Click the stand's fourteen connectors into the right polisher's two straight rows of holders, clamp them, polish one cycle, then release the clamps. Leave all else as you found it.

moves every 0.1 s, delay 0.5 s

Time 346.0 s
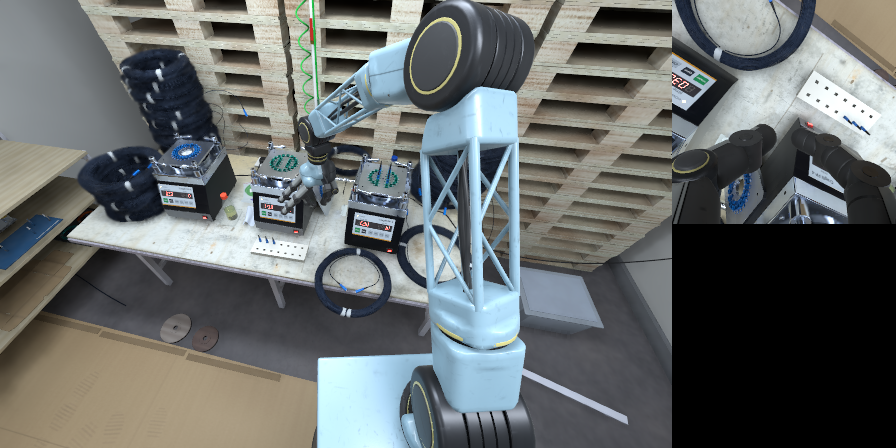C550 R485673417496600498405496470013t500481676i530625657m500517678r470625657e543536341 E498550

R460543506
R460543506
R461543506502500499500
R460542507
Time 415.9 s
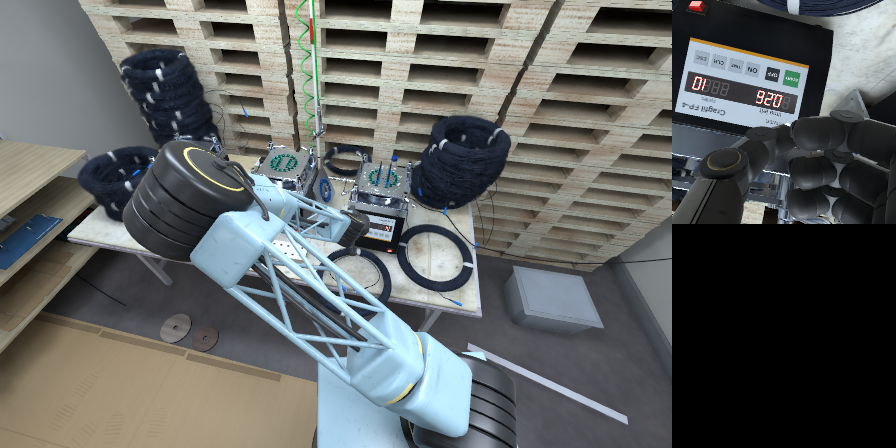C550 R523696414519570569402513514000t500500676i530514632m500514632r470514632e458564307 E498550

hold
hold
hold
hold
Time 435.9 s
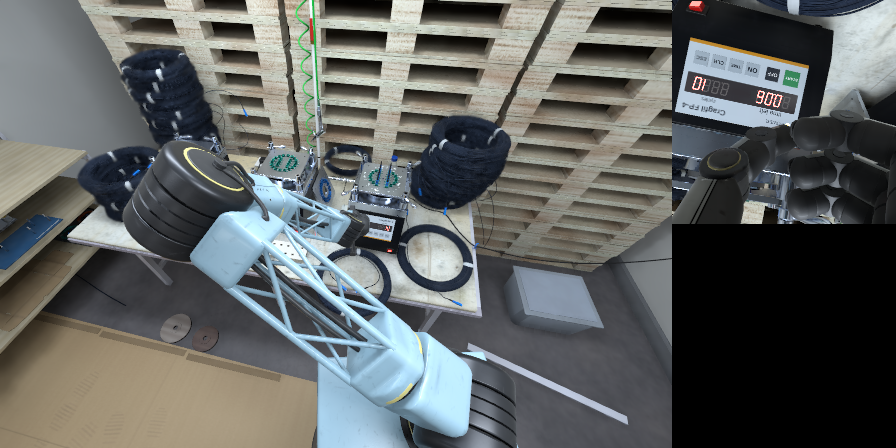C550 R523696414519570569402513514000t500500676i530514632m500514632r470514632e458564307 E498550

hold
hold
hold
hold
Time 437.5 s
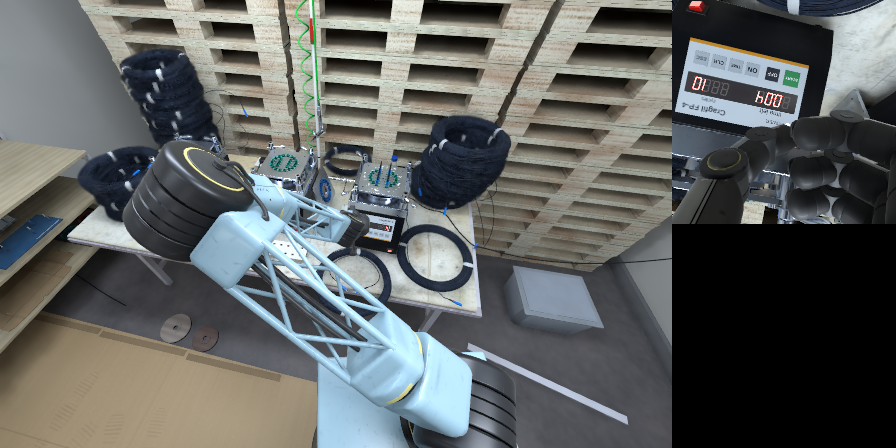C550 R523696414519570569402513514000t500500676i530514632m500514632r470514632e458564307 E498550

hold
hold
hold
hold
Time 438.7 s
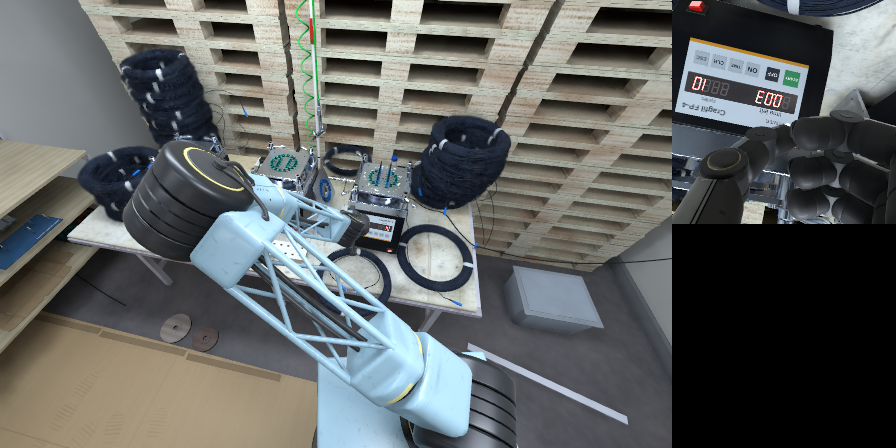C550 R523696414519570569402513514000t500500676i530514632m500514632r470514632e458564307 E498550

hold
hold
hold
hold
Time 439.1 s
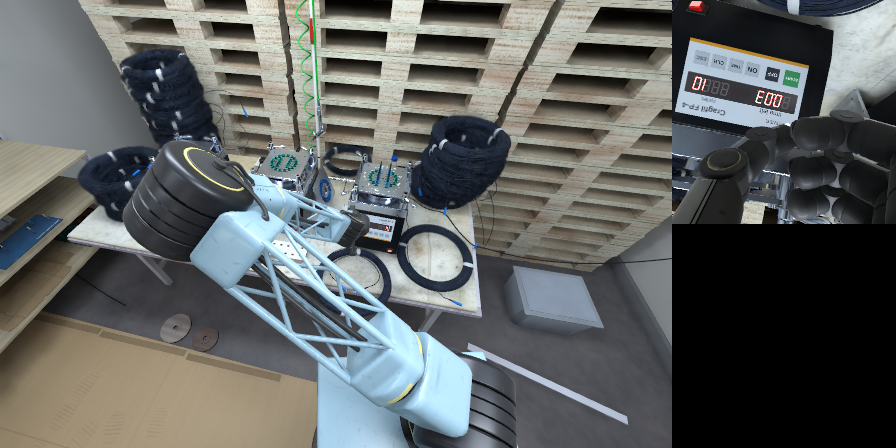C550 R523696414519570569402513514000t500500676i530514632m500514632r470514632e458564307 E498550

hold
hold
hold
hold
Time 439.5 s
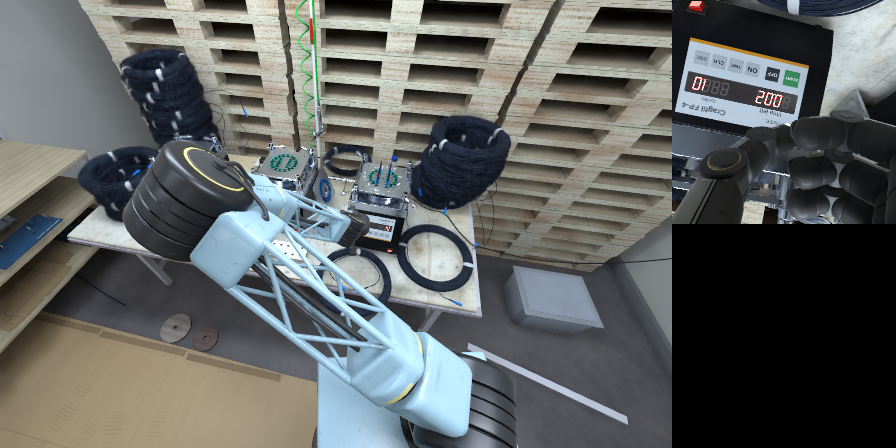C550 R523696414519570569402513514000t500500676i530514632m500514632r470514632e458564307 E498550

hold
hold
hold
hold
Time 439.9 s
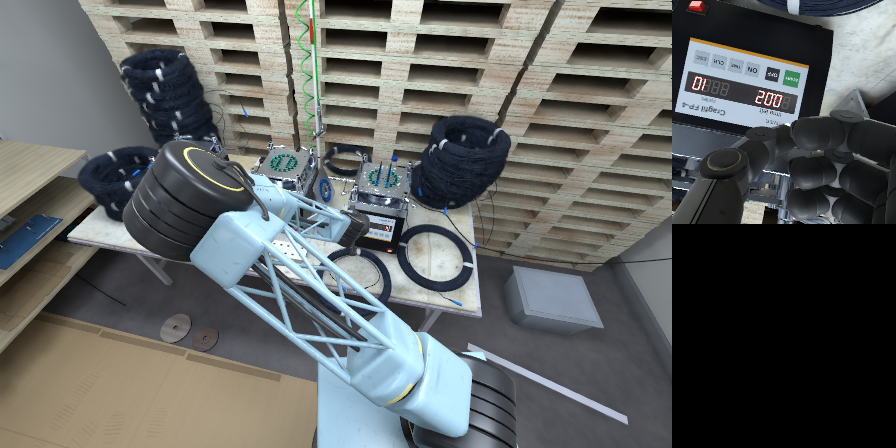C550 R523696414519570569402513514000t500500676i530514632m500514632r470514632e458564307 E498550

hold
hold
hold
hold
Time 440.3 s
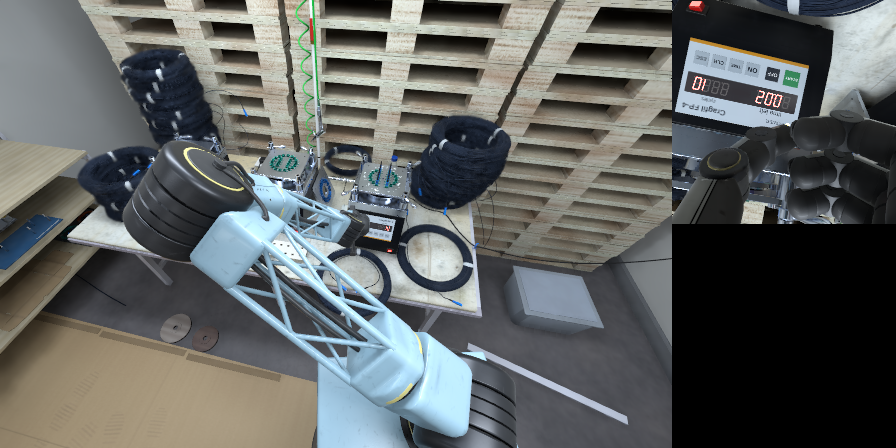C550 R523696414519570569402513514000t500500676i530514632m500514632r470514632e458564307 E498550

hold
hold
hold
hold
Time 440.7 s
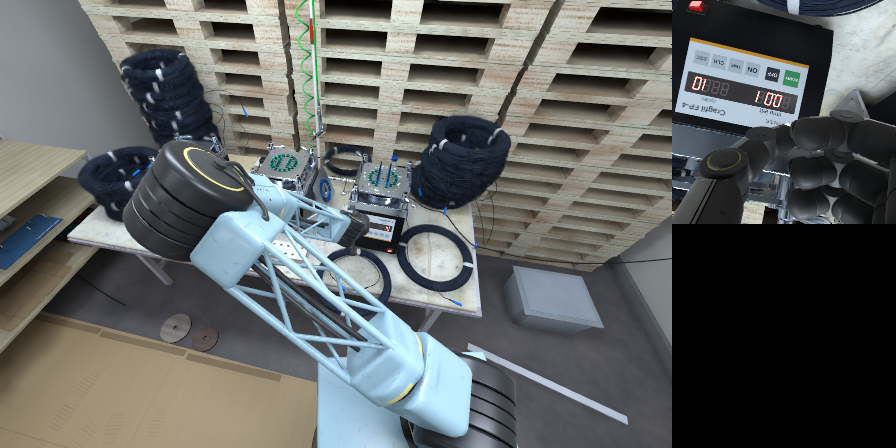C550 R523696414519570569402513514000t500500676i530514632m500514632r470514632e458564307 E498550

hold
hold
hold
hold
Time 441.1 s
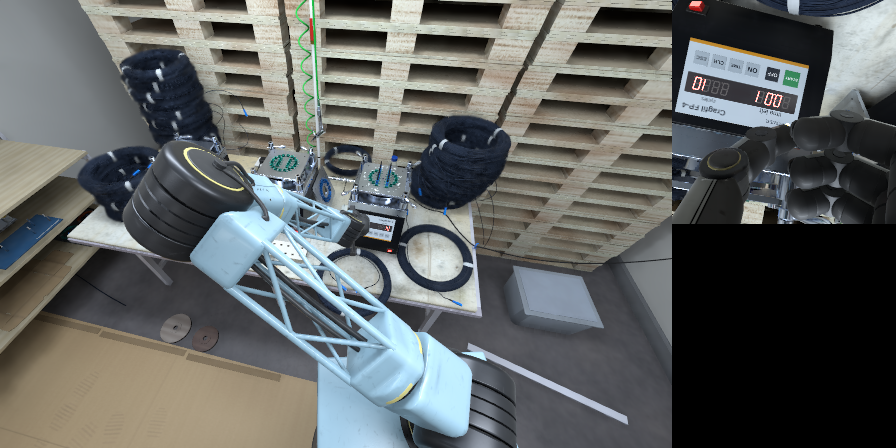C550 R523696414519570569402513514000t500500676i530514632m500514632r470514632e458564307 E498550

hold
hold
R496494501496499501500
R492487502492497501500
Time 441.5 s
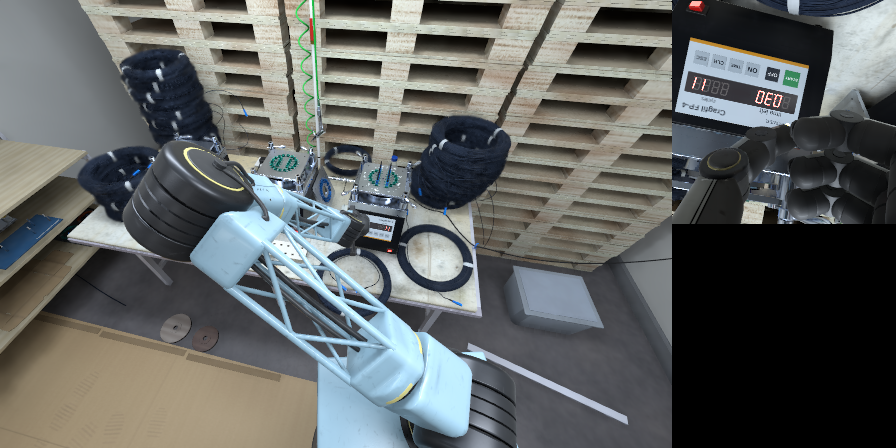C550 R523696414519570569402513514000t500500676i530514632m500514632r470514632e458564307 E498550

R489480503490497502500e549445502
R487478502490497502500
R484477503490497501500
R488480503491497501500
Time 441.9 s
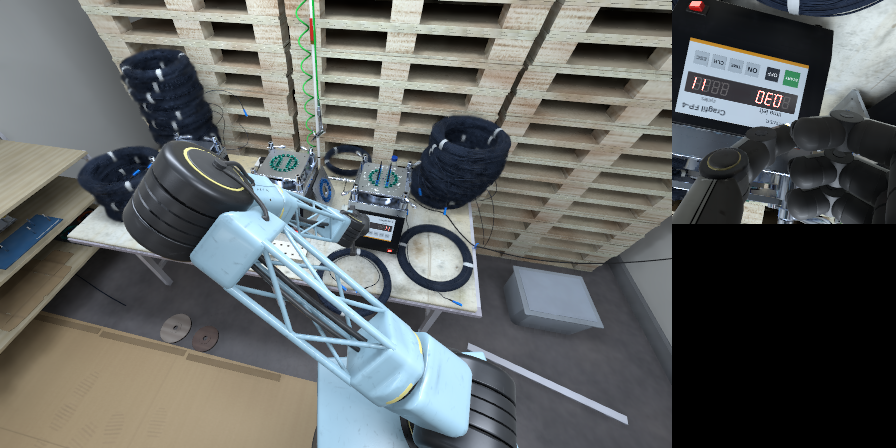C550 R523696414519570569402513514000t500500676i530514632m500514632r470514632e458564307 E498550

R490483504492497502500
R490484503492498502500
R490484503492498501500
R491484503492498501500
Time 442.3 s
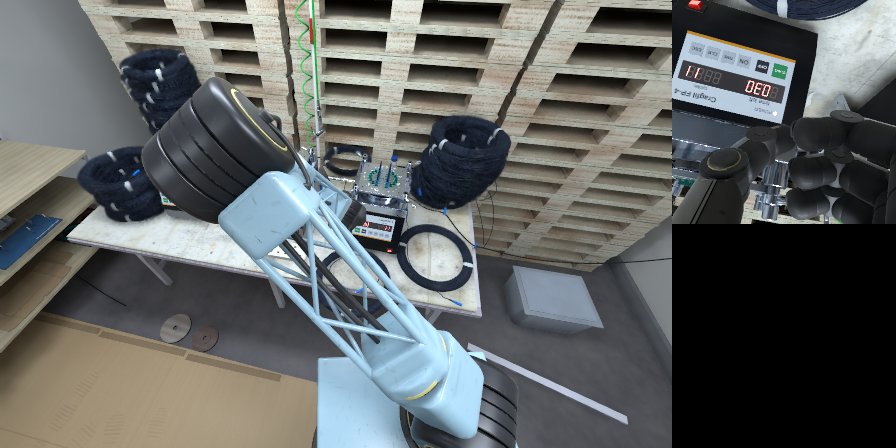C550 R518689415515577561401512508000t500500676i530514632m500514632r470514632e473547308 E498550

R491485504492497502500e553481508
R491485505492497502500e546485507
R491487504492498502500e540489507
R492487505492498501500e534492507
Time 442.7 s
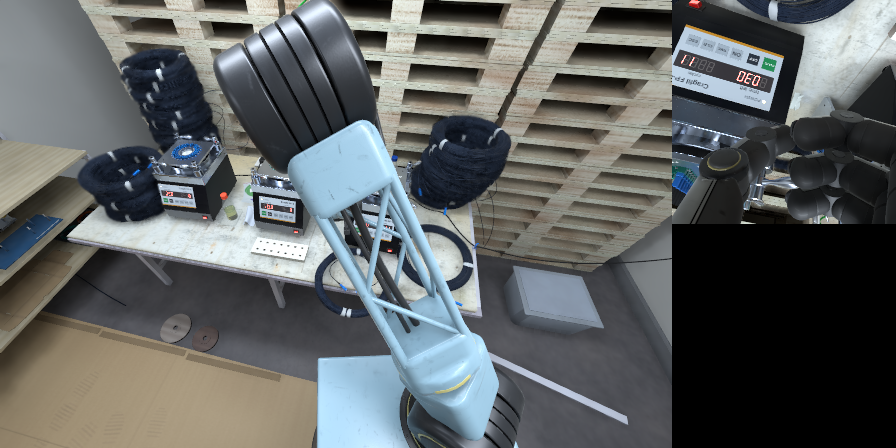C550 R513681416512585552401512503000t500500676i530514632m500514632r470514632e494532311 E498550

R492487507492498501500e529495507
R491482515489497502500e526499512
R491478523486496503500e525504519
R496482532484495503500
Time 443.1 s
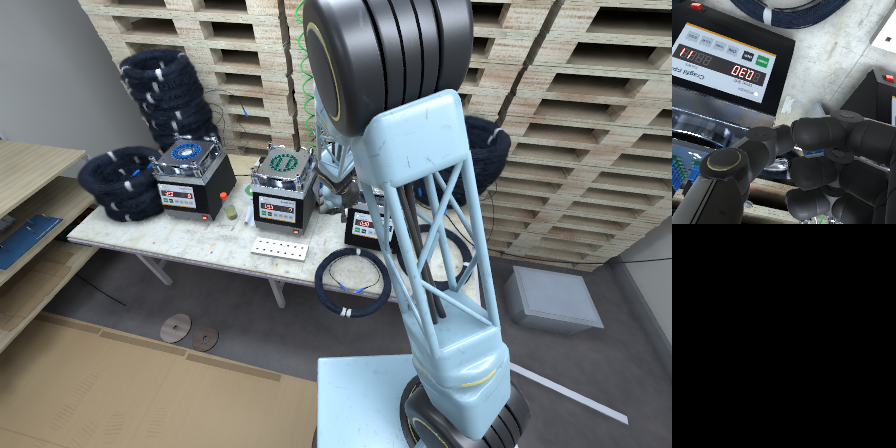C550 R509674417509590543401511499000t500500676i530514632m500514632r470514632e513525314 E498550

R503490538483495503500
R509500542484495503500
R512508543485495503500
R511517533488496502500
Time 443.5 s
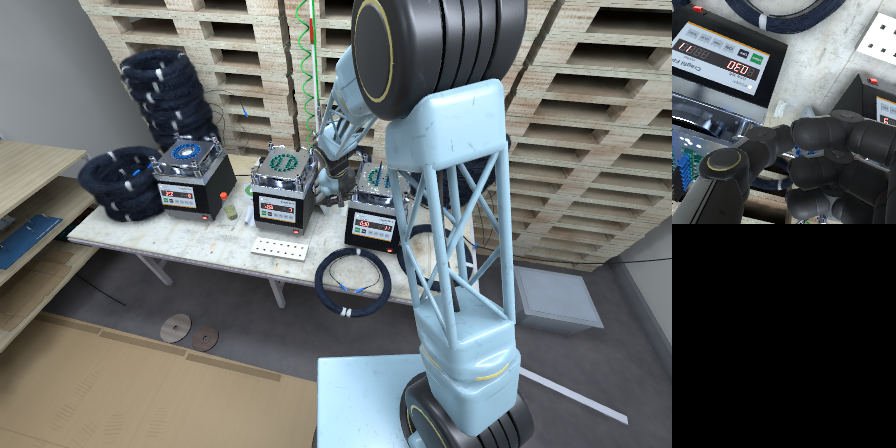C550 R507669420507594534401510495000t500500676i530514632m500514632r470514632e523523318 E498550

R508526520491498502500
R503528508495499501500
R502521502
R501512494
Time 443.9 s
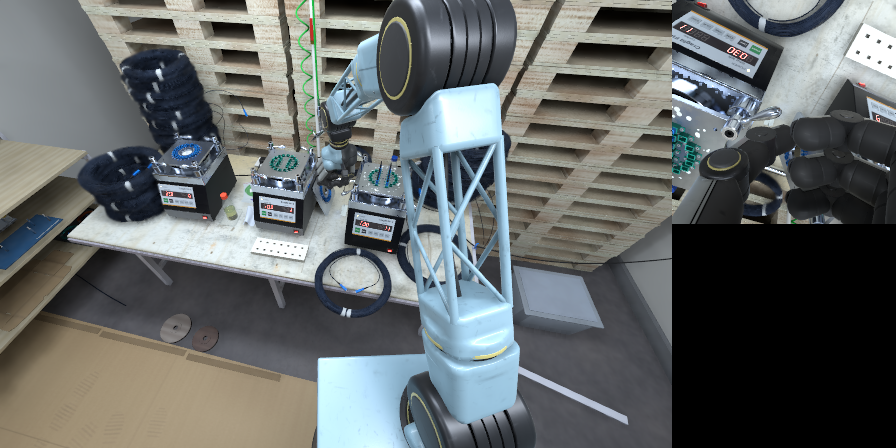C550 R507664436502599511401504486000t500500676i530514632m500514632r470514632e532531332 E498550

R502505486
R504502480
R508500477
R514501477
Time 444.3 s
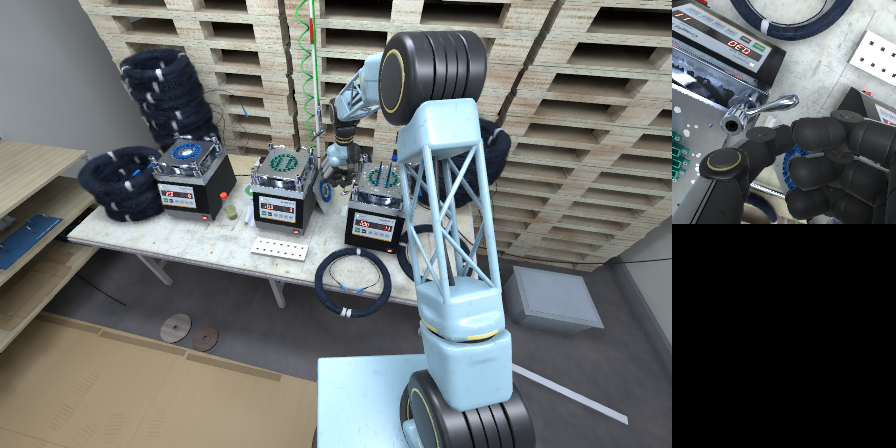C550 R510673443500600499402500482000t500500676i530514632m500514632r470514632e535543347 E498550

R520501479t500501500
R525502485
R528501490
R528501497t500499500
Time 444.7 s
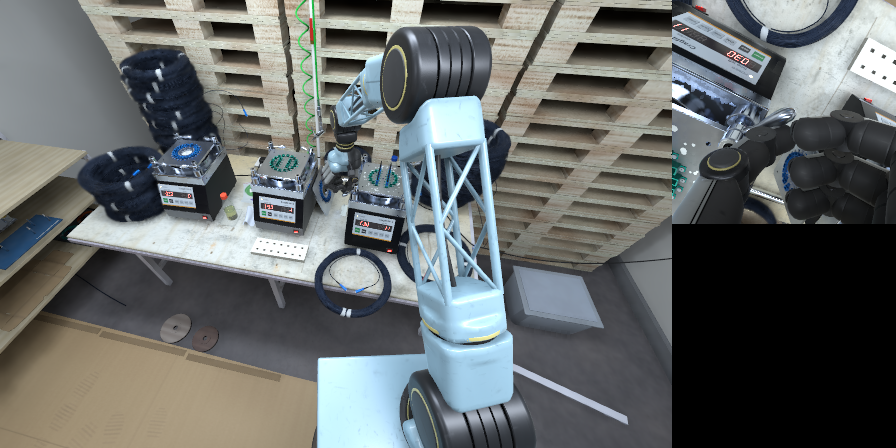C550 R511675438500600500402500482000t500500676i530514632m500514632r470514632e535542346 E498550

R526501503e509497498
R520502506t500498501
R515502507500500500500
R510501505t500498501
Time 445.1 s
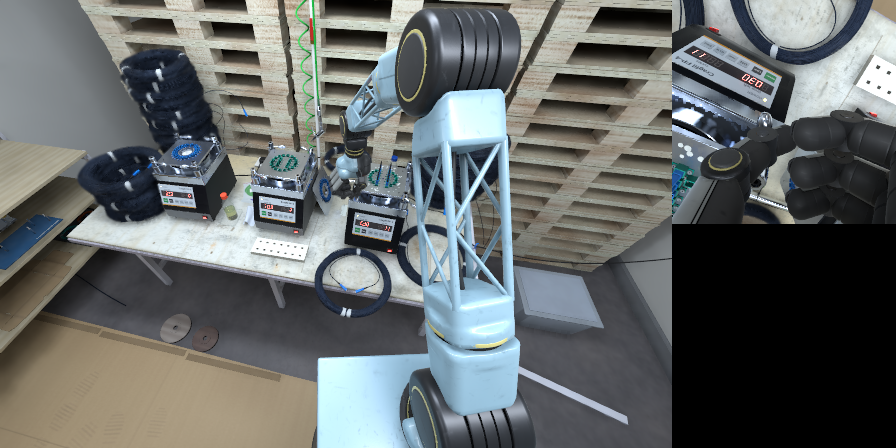C550 R519674430500600500402500482000t500501676i530514632m500514632r470514632e539536341 E498550

Rt500498501
Rt500498501
hold
hold
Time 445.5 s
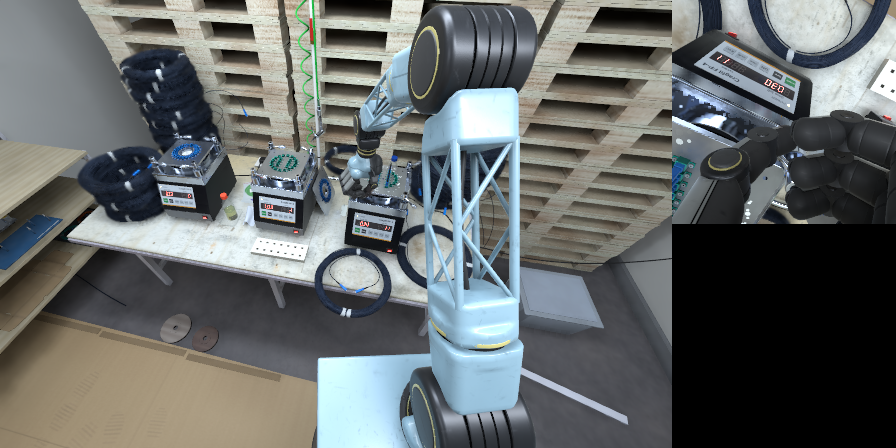C550 R528674431500600500402500482000t500501675i530514632m500514632r470514632e543535340 E498550

R498494500501504500500
R495485501503508501500
R490475505504511501500
R487472511505512501500t500501500
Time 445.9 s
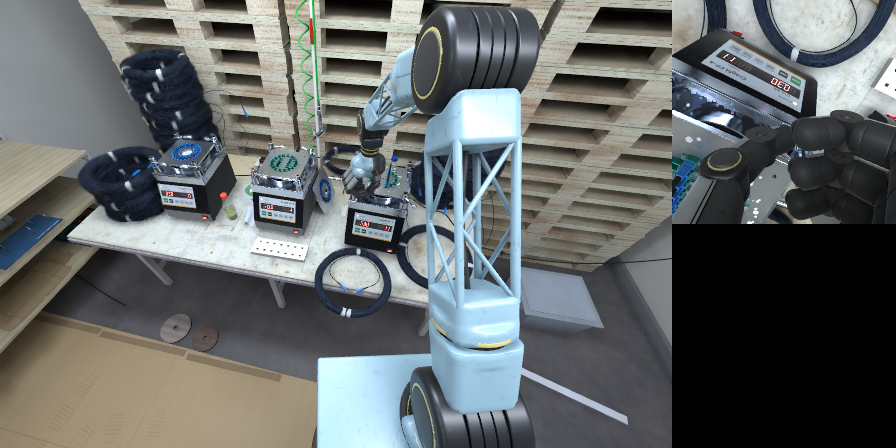C550 R531674432500600500402500482000t500500676i530514632m500514632r470514632e545536341 E498550

R482480523505514501500
R480490532505516501500
R479500538505517501500
R480502540506517501500
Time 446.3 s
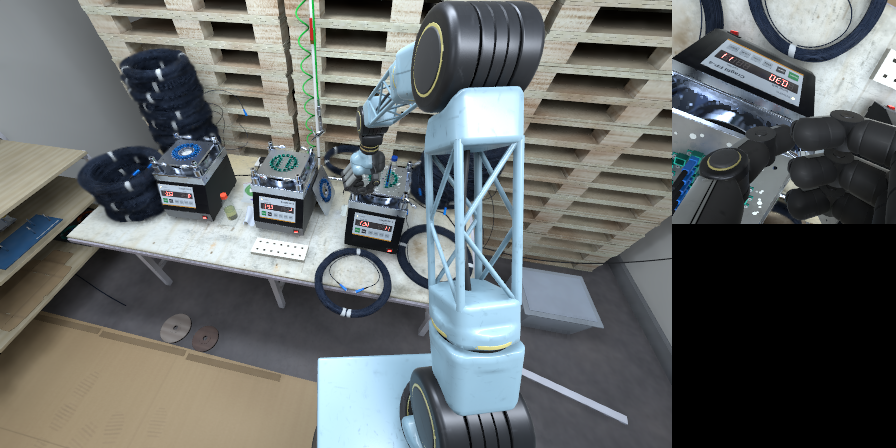C550 R529670432499600503401500489000t500499676i530514632m500514632r470514632e544534339 E498550

R484503540507517501500
R488504542508518501500
R494506543508518501500
R500508544507517501500
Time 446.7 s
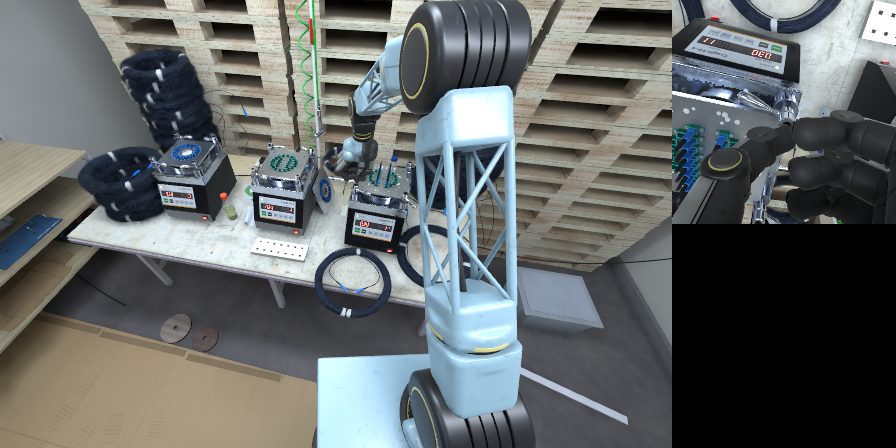C550 R522663443499600509401498510000t500500676i530514632m500514632r470514632e539534338 E498550

R505510543507516501500e485525519
R510511543506515500500
R511512542506514500500
R512513541506512500500
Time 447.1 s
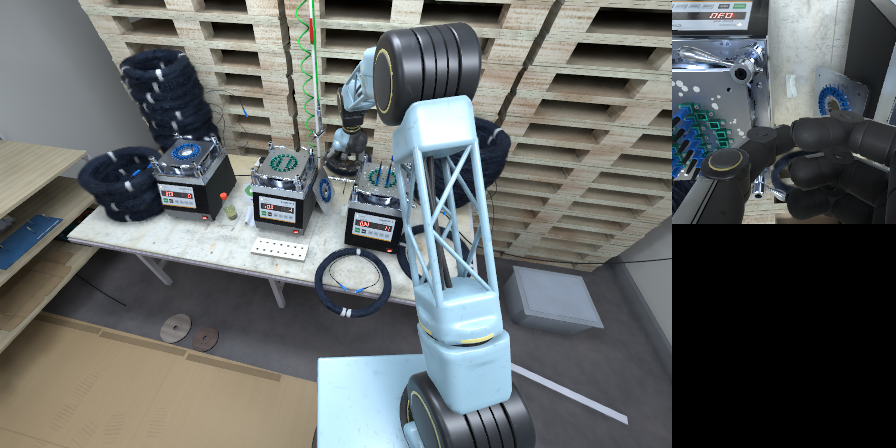C550 R516664459501598518406495534000t500500676i530514632m500514632r470514632e532541345 E498550

R512516536505509501500
R511517530503505501500
R508515521502502500500
R506511513
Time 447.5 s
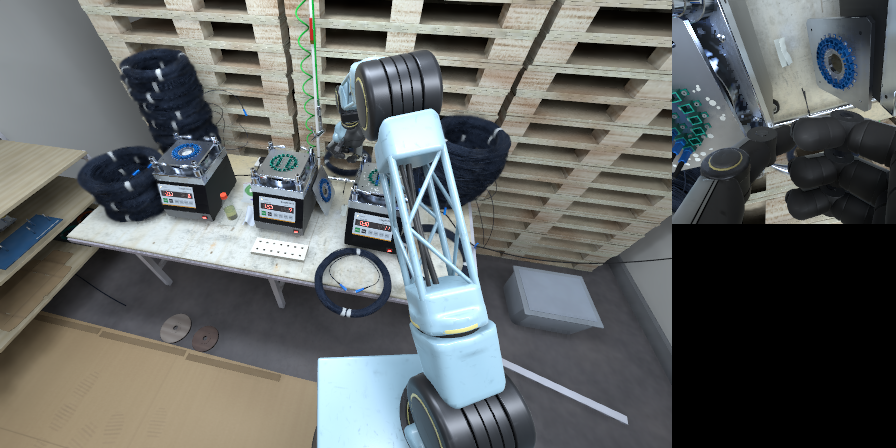C550 R518667477505597524416491553000t500500676i530514632m500514632r470514632e526552353 E498550

R507506511501500500500
R511502514
R517501517
R520502515
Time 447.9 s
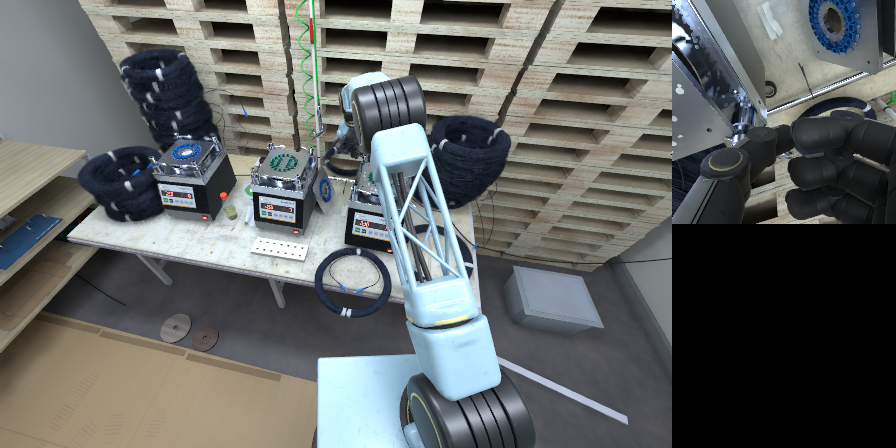C550 R523673491507596528423488562000t500500676i530514632m500514632r470514632e526565362 E498550

R526501510t500499500
R530502506
R530501499t500498500
R528501492
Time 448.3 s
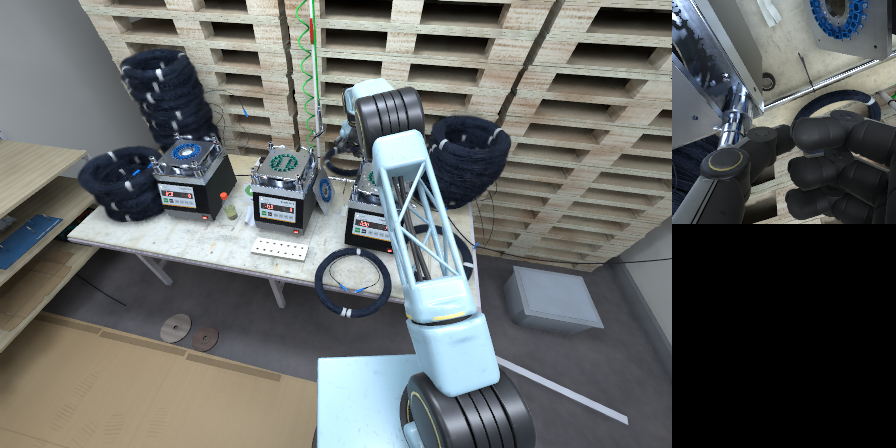C550 R526674496508596529423488562000t500500676i530514632m500514632r470514632e527571366 E498550

R524502488498500501500
R519502486495500501500t500497501
R513502488494500502500t500497501
R508502490494500502500
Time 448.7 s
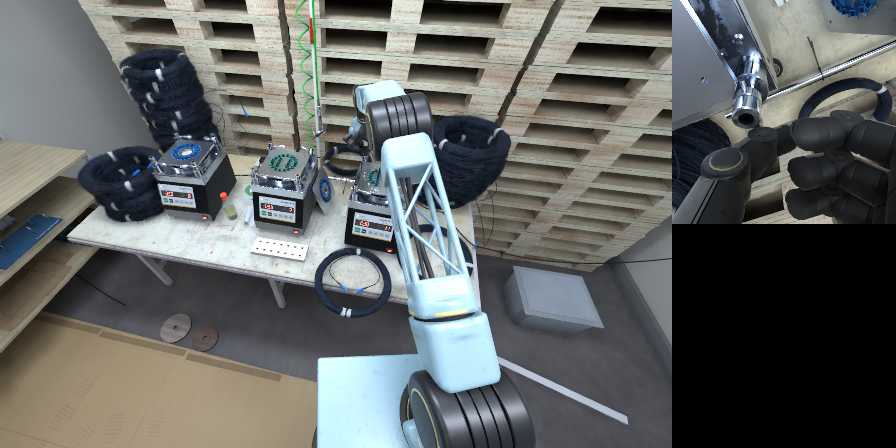C550 R536674500508596529423488562000t500502676i530514632m500514632r470514632e533574369 E498550

R504501494496500501500t500497501
Rt500498501
hold
Rt500499501
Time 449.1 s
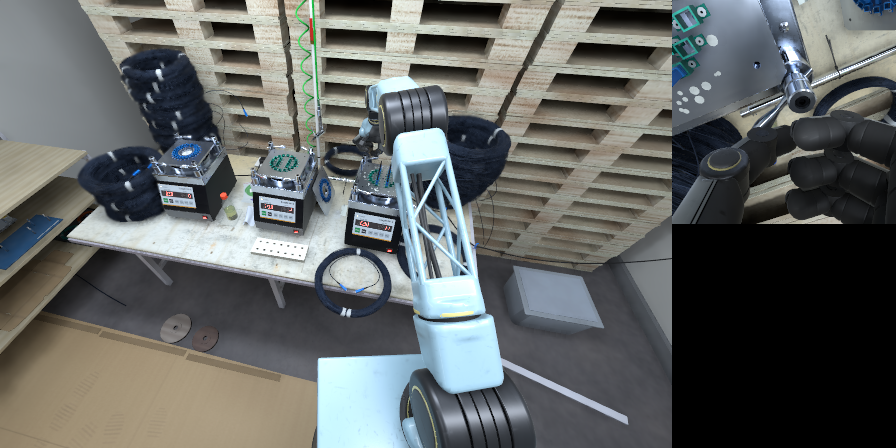C550 R545674495507597525423489562000t500501675i530514632m500514632r470514632e538570368 E498550

hold
R501496501499500500500
R503486502
R513477501499500500500t500501500
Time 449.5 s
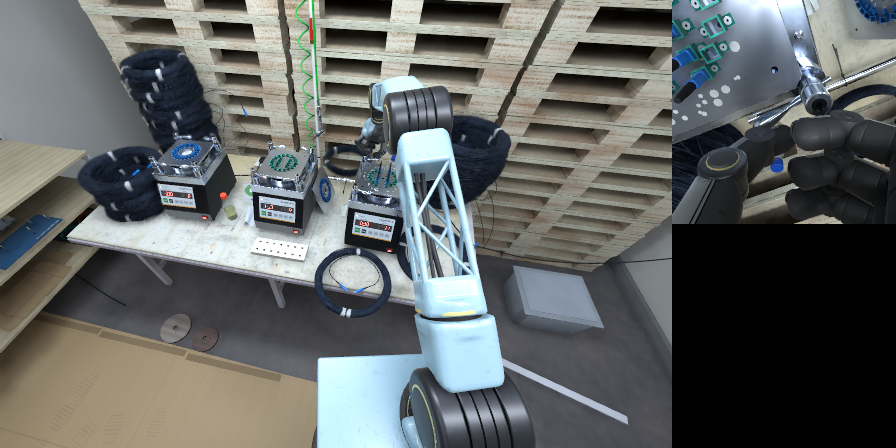C550 R546674493505598521423491563000t500499676i530514632m500514632r470514632e541571369 E498550

R527473495498500501500
R541479488t500502499
R550489482498500501500
R554497477497500501500
